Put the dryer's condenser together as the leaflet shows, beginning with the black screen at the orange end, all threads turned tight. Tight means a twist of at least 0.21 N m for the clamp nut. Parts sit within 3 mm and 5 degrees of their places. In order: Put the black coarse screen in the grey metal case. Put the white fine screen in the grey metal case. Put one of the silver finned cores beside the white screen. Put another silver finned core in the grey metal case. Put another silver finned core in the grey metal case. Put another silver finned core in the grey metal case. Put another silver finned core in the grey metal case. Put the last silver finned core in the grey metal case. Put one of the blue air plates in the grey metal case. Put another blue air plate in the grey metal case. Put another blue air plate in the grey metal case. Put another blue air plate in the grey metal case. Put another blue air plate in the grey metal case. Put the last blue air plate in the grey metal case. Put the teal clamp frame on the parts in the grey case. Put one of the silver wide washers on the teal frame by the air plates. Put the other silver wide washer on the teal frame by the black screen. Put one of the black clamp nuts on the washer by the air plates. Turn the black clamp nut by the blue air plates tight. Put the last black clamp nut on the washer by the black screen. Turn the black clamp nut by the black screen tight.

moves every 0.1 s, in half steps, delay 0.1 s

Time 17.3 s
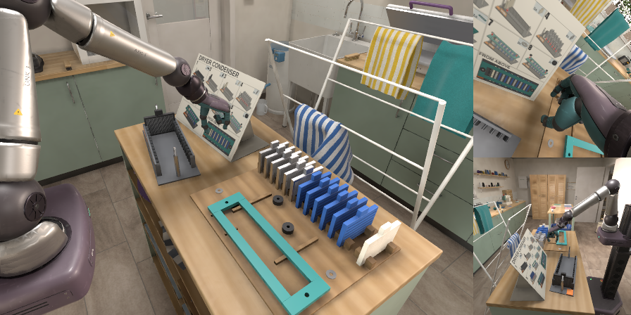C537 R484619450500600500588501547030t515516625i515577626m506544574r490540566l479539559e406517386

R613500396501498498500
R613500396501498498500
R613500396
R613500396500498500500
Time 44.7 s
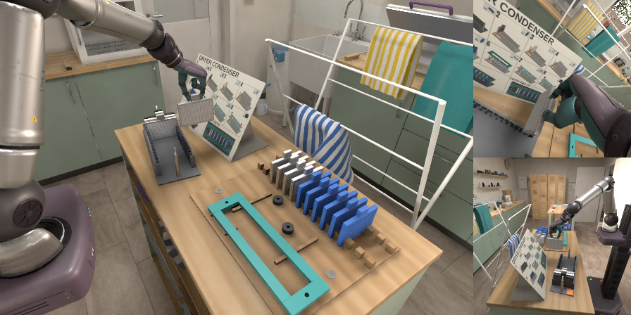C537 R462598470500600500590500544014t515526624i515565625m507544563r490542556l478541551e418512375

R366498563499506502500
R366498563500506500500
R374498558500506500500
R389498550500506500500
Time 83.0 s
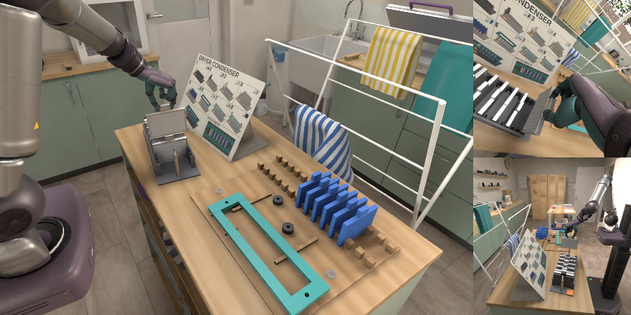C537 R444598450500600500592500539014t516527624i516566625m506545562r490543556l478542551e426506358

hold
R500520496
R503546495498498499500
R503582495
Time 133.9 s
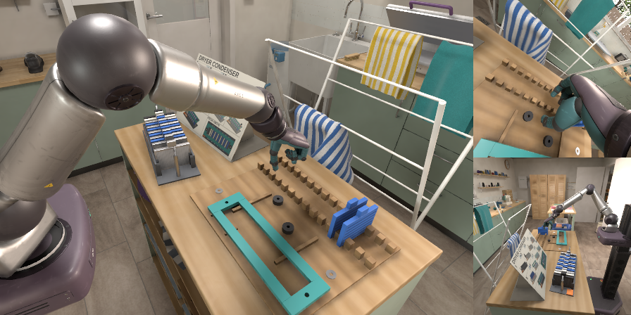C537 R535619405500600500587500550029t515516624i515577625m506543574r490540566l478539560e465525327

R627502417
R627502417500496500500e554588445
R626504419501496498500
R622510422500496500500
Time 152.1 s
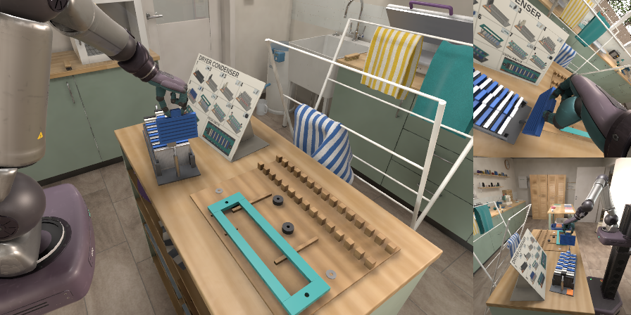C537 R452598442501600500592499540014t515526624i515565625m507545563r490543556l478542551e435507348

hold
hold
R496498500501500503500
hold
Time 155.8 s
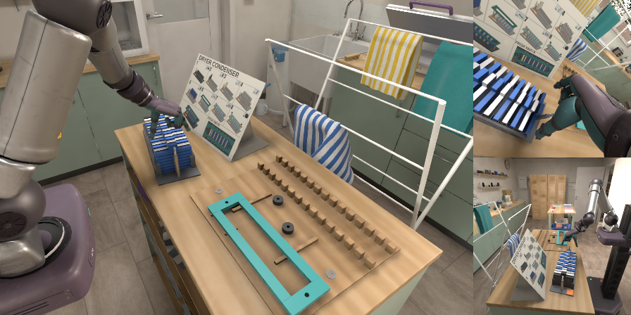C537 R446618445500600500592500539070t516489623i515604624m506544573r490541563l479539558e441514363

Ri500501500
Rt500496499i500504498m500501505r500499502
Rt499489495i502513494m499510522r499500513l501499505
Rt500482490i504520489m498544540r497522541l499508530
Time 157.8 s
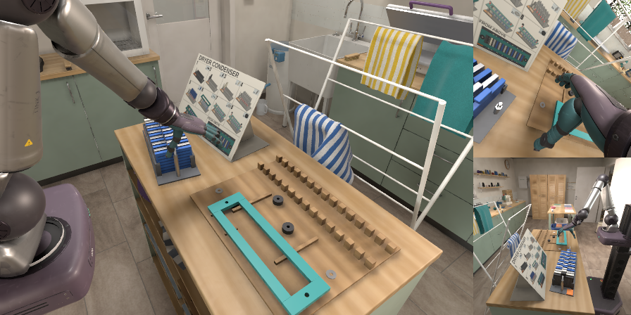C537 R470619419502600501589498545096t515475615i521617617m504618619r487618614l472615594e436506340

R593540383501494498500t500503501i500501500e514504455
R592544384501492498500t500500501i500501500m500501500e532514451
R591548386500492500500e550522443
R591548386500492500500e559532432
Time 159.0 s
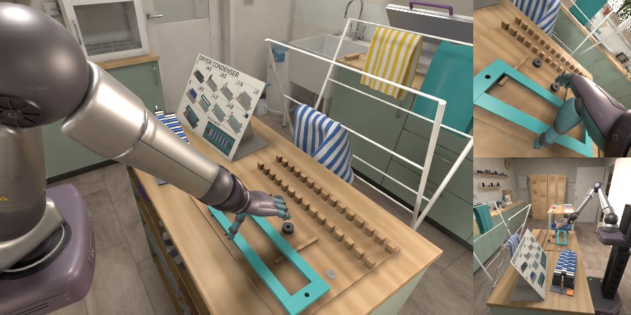C537 R512641369503600502584497555096t515476617i521617618m504617619r487618614l472615594e455522307

Re510514487
hold
R498500499
hold
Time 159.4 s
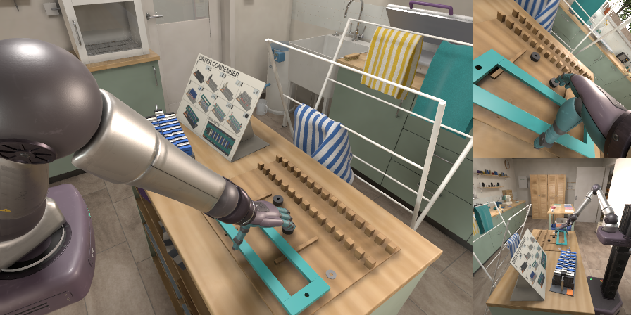C537 R514645367503600502583496555096t515476617i521617618m504617619r487618614l472615594e458526303

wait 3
R497498501
hold
hold
R496514503501500498500t500506503i500493504m500495504r500496503l500496504
R497528505502498497500
R498540503i500494504m500494503r500495503l500496504
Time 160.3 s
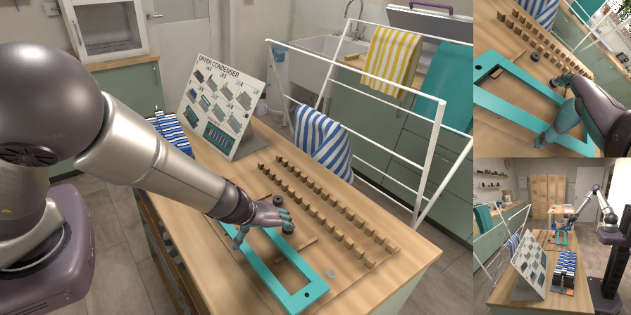C537 R514646367503600502583496555096t515479619i521614620m504615621r488616616l472612596e459526303

R499540502i500495503m500493503r500495503l500496503
R497528501501500498500i500493503m500493502r500495503l500494504e521546466
Rt500505503i500493503m500495502r500495503l500493505e511530476
Ri500499501m500495501r500495502
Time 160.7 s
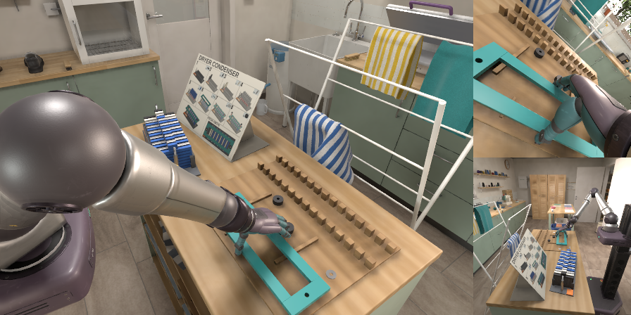C537 R514651368505600503583494556096t515482620i521607624m504607625r488610620l472605602e463534297

Rt500500499m500501500r500495501l500496502
Rt500512503i500493502m500498500r500494500l500499500
Rt500523505i500487504m500495501r500497501
R497502498t501532505i500483504m500492501r500495501
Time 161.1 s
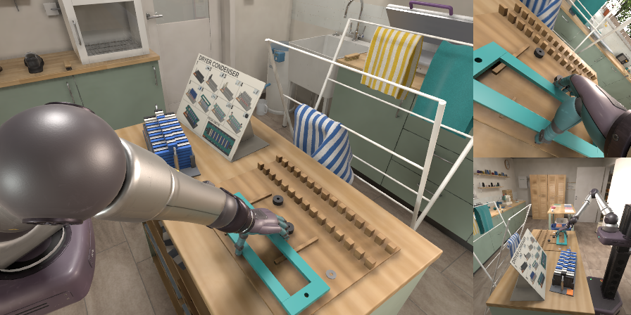C537 R514652368505600503583494555096t515483621i521607624m504606625r488605621l472600604e464536295

hold
Rr500495501
Rt500529504r500494501
Ri499483504
hold
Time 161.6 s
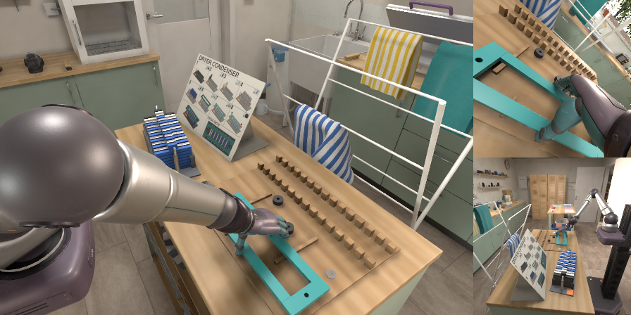C537 R514651367505600504583494556096t516485622i521607624m504605625r488605621l472601604e463536295

R498500499
R498476499
R498448499500504500500
R499420502501518498500e445414554
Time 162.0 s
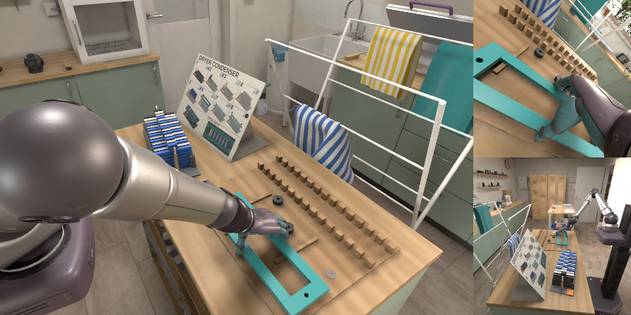C537 R514651367504600503583494556096t516485622i521607624m504606625r487605621l472601604e463535296

R496404503501532498500t497528504i500482505m501492501e429396577
R493390505500540500500e409384605
R490382510498542499500e388382625
R476380530500536500500
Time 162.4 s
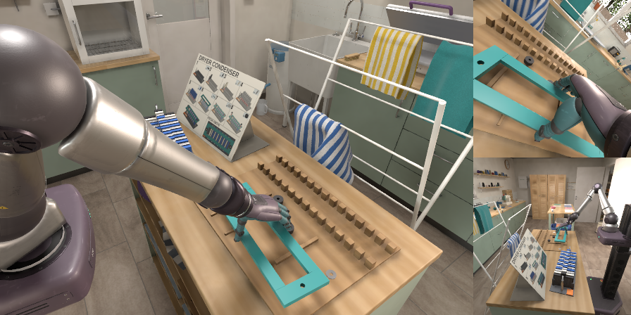C537 R514638367505600503589494544096t516485622i521607624m504606625r487606621l472601604e453521305

R462384552500528500500t496528504r501493502
R443408578
R425436598500506500500
R412466611500498500500
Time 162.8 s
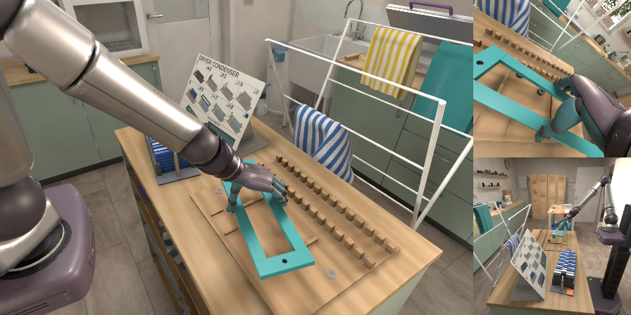C537 R509621374506600502596494529096t515485622i521607624m504606625r488606621l472601604e434506324

R408484618500494500500
R407492620500492500500e503500531
R406496622499490502500e517506530
R405498621499488502500e527510534
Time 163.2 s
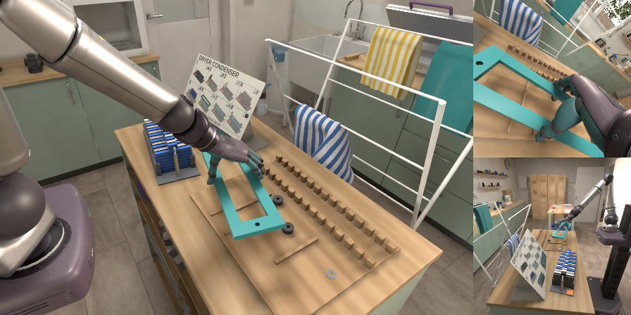C537 R496616392506600502595494530096t514485622i521607624m504606625r488606621l472601604e429503331

R405498621501488503500t499527504
R405498621502488501500
R406498622502488501500
R405498621500490500500
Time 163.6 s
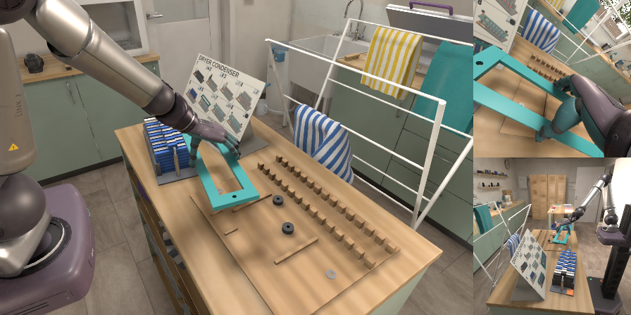C537 R481616411505600502593495536096t515485622i521607624m504606625r488606621l472601604e434505337

R406498622500492500500e546530574
R405498621500494500500e544536582
R405498621e539540590
R406498619500496500500e528542598
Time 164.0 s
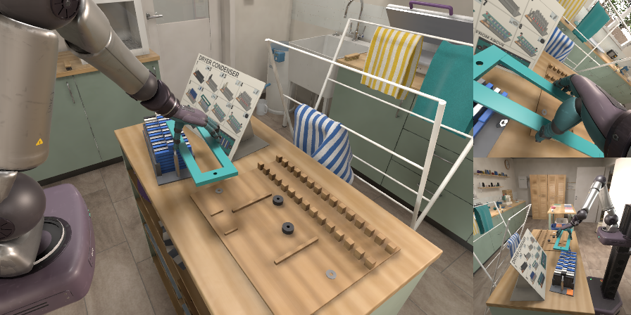C537 R467616431505600502591495540096t515485622i521607624m504606625r488606621l472601604e441509348

R406498619e516546606
R406498619e507550610
R405498621502502501500e496554613
R406498619e486558616
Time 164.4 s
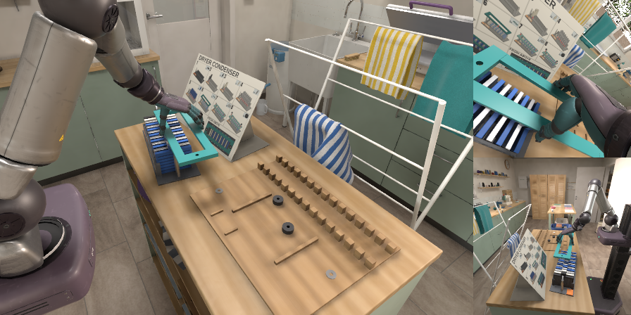C537 R453616450504600502591495542096t515485622i521607624m504606625r488606621l472601604e444516364

R407500617502504501500e475560614
R417506603500504500500e472560603
R431512585
R455510555500502500500t499526504m500491501
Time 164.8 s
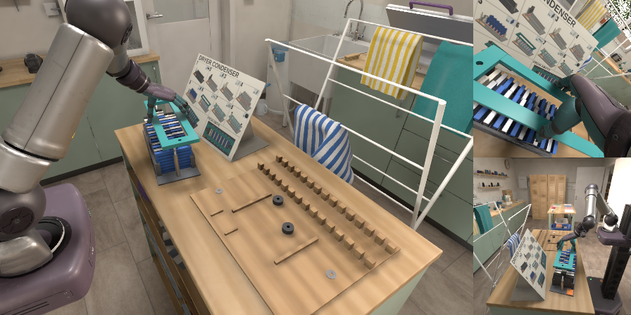C537 R438617469504600502592496540096t515485622i521607624m504606625r488606621l472601604e442525381

hold
hold
hold
hold
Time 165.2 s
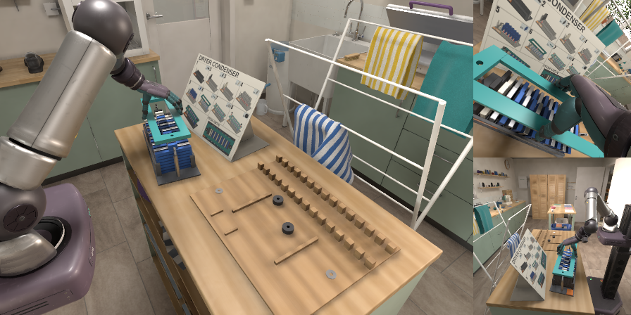C537 R433618476504600502592496539096t515485622i521607624m504606625r488606621l472601604e439530388

hold
R497516496505500503500
R497532496508500507500
R500536496508500507500
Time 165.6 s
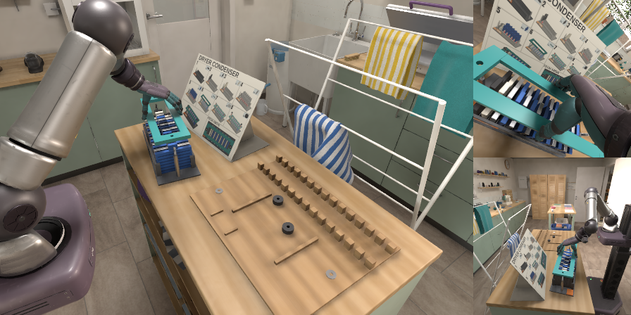C537 R433620477503600503592496539096t515485622i521607624m504606625r488606621l472601604e439530388

R500528496
R499518497
R499512497t498525504i500481505r500492502
R499508497
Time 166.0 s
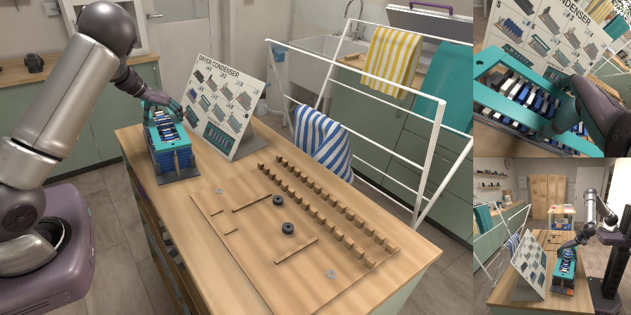C537 R433624477501600505592497539096t515485622i521607624m504606625r488606621l472601604e440531389

R499508497
hold
hold
hold
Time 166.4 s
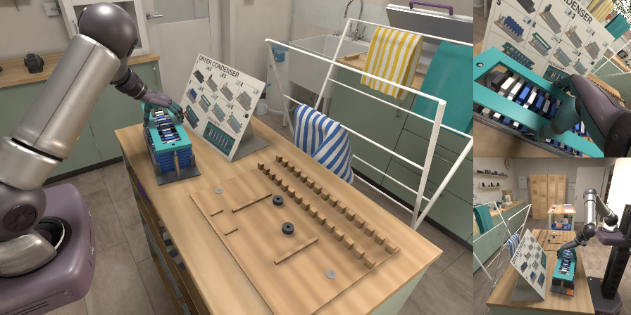C537 R433626477501600505592497539096t515485622i521607624m504606625r488606621l472601604e440532390

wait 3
R500496496
hold
R498496495
R498496495
hold
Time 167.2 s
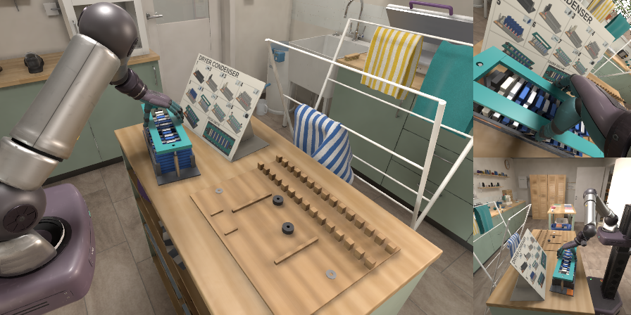C537 R433626476501600505592497539096t515485622i521607624m504606625r488606621l472601604e440532390

Rt499524504
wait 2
R499498497503500499500
hold
R501504498504500500500
R501510498
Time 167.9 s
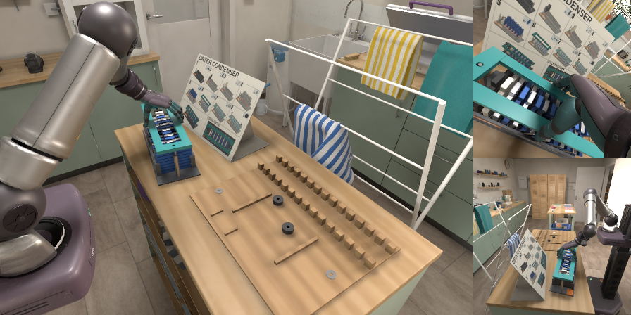C537 R433626476501600506592497539096t515485622i521607624m504606625r488606621l472601604e440532389

R500518496
R499522497
R497524496
R499522497e507518513
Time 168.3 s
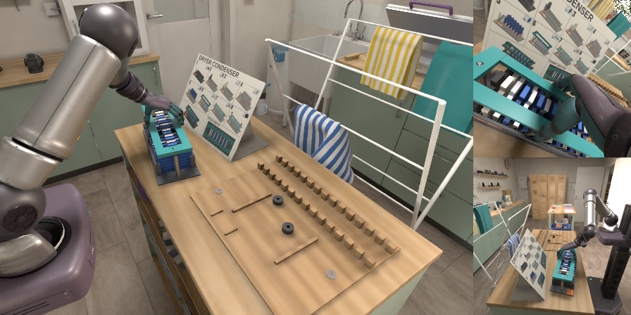C537 R433629476501600508592496539096t515485622i521607624m504606625r488606621l472601604e440532390

Rt498523504i499481505
hold
hold
hold
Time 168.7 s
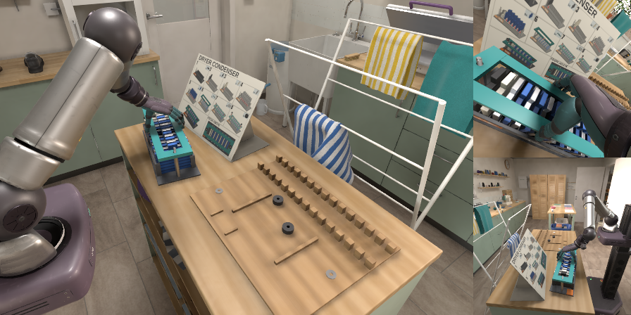C537 R433632477501600508592496539096t515485622i521606624m504606625r487605621l472601604e441534391

R499500497t498517504i499486504m501494501r501494502l500499501
R499498497t499506501i500496501m500498500r500498501l500500501
Rt500499500i500501500m500501500r500501500l500501499
R499492497t500498499i500504498m500504498r500504499l500504498
R497470496t501497499i500506497m500506497r500506497l501503498
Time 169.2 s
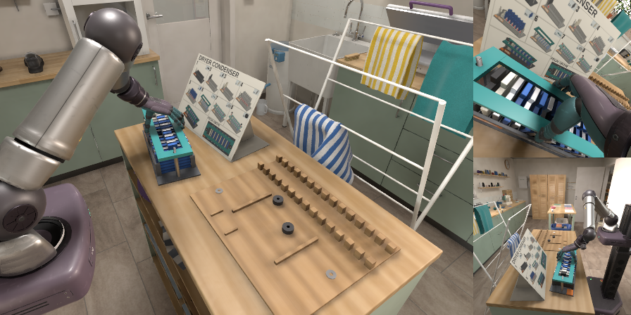C537 R433632477501600508592496539096t515483621i521606624m504606625r488606622l472600604e441534391

R497446496t500491495i500514491m500513492r500510494l499515490
R499424497t498492494i500512492m500509494l500511492
R499418497t498495496r500507496l500507495
R500438496t498501500i500501499l500503497
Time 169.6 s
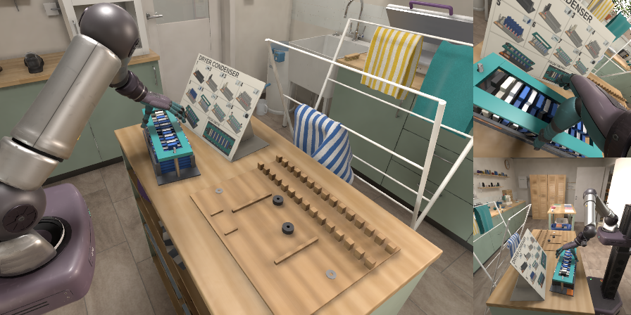C537 R433626476501600508592496539096t515474616i521617618m504617619r487615617l472612597e440531389

R500462496t500501500
Rt502501500
hold
Rt501501500l499503497
